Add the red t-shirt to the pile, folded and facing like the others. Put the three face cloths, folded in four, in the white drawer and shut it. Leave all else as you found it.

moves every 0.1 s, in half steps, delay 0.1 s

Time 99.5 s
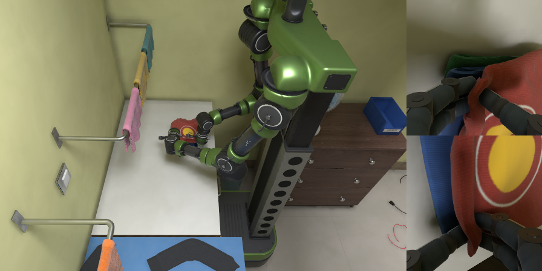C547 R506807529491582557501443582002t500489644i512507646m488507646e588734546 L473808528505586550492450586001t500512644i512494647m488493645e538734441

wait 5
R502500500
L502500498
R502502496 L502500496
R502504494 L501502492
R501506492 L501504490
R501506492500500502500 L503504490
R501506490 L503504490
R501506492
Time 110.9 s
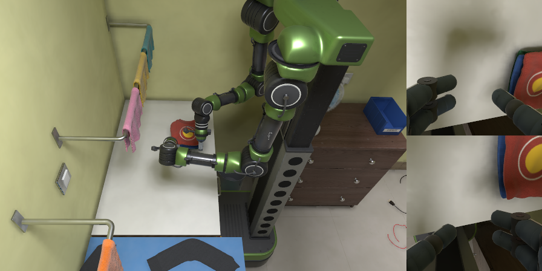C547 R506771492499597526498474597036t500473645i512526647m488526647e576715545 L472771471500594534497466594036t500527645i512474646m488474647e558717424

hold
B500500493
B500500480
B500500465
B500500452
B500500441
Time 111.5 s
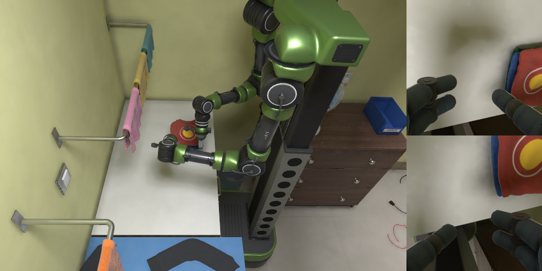C547 R507770498501597526505474596036t500473645i512526647m488526647e583715546 L472771479502594534504465594036t500527645i512474646m488474647e553717427

B500500432
B500500428
B500500427
B500500429
L502498499 B500500435
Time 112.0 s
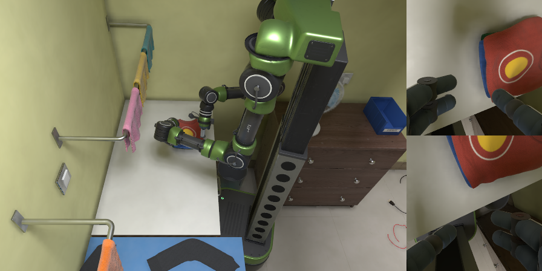C547 R515770516508597525529474592036t500473645i512526647m488526647e600715543 L476771507511594533528466590036t500527645i512474646m488474647e540717436

B500500444
B500500456
B500500470
B500500485
hold
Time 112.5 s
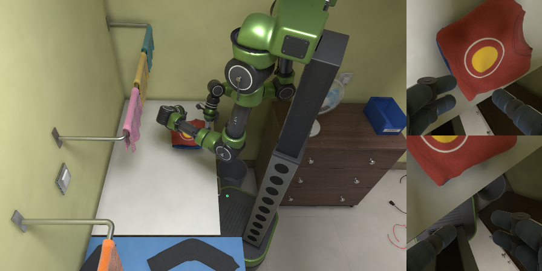C547 R522770527512597523544474586036t500473645i512526647m488526647e609715540 L482771525516594530543466584036t500527645i512474646m488474647e535717443

hold
R498498504501496502500t500498500i500502500m500502500 L502498499499502503500t500502500i500498500m500498500 B500500500
R495498510503492505500t500493500i500507500m500507500 L503498501497502507500t500507500i500493500m500493500
R491498523505484508500 L504498502494504513500
R488498529507478510500 L502496503490506518500
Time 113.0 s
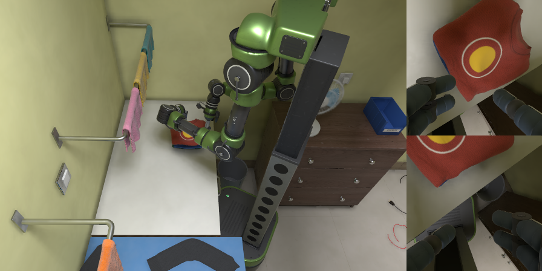C547 R521770528510597524543474587044t500469645i512530647m488530647e609715540 L482771525515594529544467583044t500531645i512470646m488470647e535717442

R482496538509472513500 L501494504489510524500
R479492545508468516500 L502490506488512525500
R476488547509466518500 L500488507487512528500
R475486550510464520500 L501486509485512529500
R472484549512464518500 L499482510486512530500
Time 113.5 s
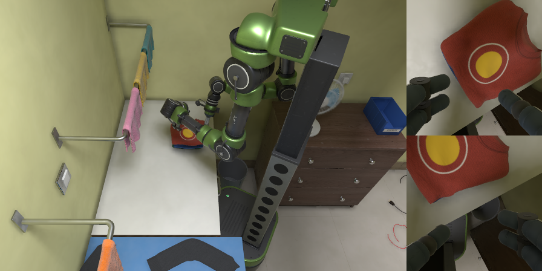C547 R517769537495595530527473592050t500466645i512533647m488533647e611715538 L481770526501598521554482582050t500534645i512467646m488467647e536717442

R472482549512464518500 L499480510486512530500
R472480549511464517500 L498478511488510529500
R472478549512464518500 L497476514487510528500
R472474549512464518500 L495474515485512529500
R471472547512464518500 L495470515485512529500
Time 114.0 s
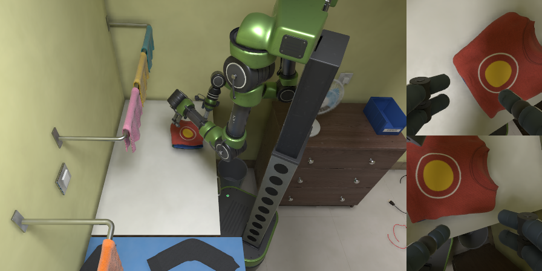C547 R510765547475591533507468594050t500466645i512533647m488533647e611714535 L480766529482598512562502578050t500534645i512467646m488467647e536717443

R469470548512464518500 L495470515486512530500
R469470548511464517500 L494468516488512529500
R469468548509464518500 L494466516488512529500
R469466548509464518500 L492464517485512529500
R469464548512464518500 L493464519485512529500
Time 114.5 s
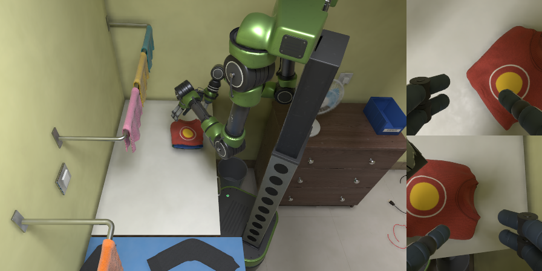C547 R503759557455584530487461591050t500466645i512533647m488533647e608715532 L478760532463593505566523571050t500534645i512467646m488467647e535717446

R469462548512464518500 L493462519485510529500
R468462547512464518500 L491460520488510529500
R467460548512464518500 L491460520486512530500
R467460548512464518500 L491460520486512530500
R467458548511464517500 L491458520486512530500
